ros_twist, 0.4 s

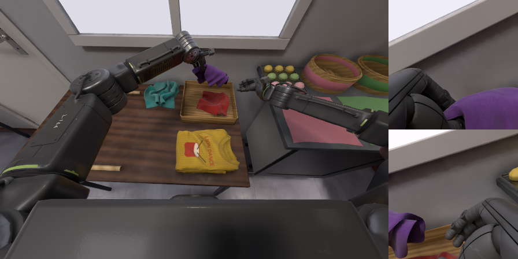R 609 -214 928, 38 74 -55, 89 -45 0, 22, tips 13 23 104, 18 58 105, 3 57 105, -10 58 102, -23 60 92. L 692 -47 963, 9 -34 -94, -99 3 -10, 0, tips 15 -31 104, 19 -44 106, 4 -42 106, -11 -39 102, -23 -40 92. Base. Head 0 58. Camera 123 -1 1335, 53 0 -85, 0 -100 0

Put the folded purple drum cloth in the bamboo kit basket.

right_twist: {linear: {x: 0.003, y: 0.033, z: -0.018}, angular: {x: 0.26, y: -0.14, z: -0.08}}
right_gripper: {position: 0.024}
right_thumb: {thumb_x: 0.000, thumb_y: 0.000, thumb_z: 0.000}
right_index: {index_x: 0.000, index_y: 0.000, index_z: 0.000}
right_middle: {middle_x: 0.000, middle_y: 0.003, middle_z: 0.000}
right_ring: {ring_x: 0.000, ring_y: 0.000, ring_z: 0.000}
right_little: {little_x: 0.000, little_y: 0.000, little_z: 0.000}
left_twist: {linear: {x: -0.002, y: 0.000, z: 0.028}, angular: {x: 0.00, y: 0.00, z: 0.00}}
left_gripper: {position: 0.000}
left_thumb: {thumb_x: 0.000, thumb_y: 0.000, thumb_z: 0.000}
left_index: {index_x: 0.000, index_y: 0.000, index_z: 0.000}
left_middle: {middle_x: 0.000, middle_y: 0.000, middle_z: 0.000}
left_ring: {ring_x: 0.000, ring_y: 0.000, ring_z: 0.000}
left_little: {little_x: 0.000, little_y: 0.000, little_z: 0.000}
cmd_vel: {linear: {x: 0.000, y: 0.000}, angular: {z: 0.000}}
head: {pan: 0.00, tilt: 0.00}
